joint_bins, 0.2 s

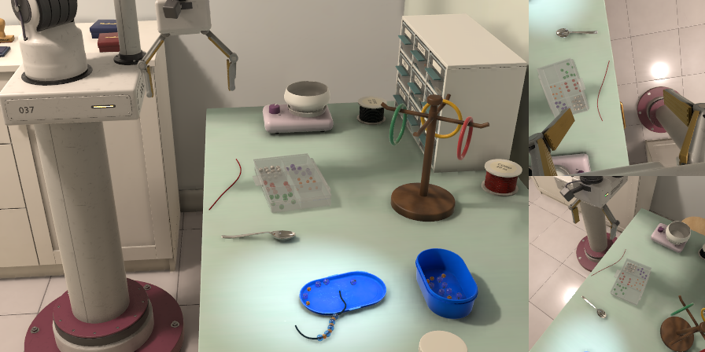R joints -47 19 110 -10 42 52, 376 339 207, 19 3 -98, 5 -100 -2, 144. Camera 1561 403 680, -87 5 -49, 7 100 -2

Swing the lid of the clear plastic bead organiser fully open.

116 145 117 120 119 143 255
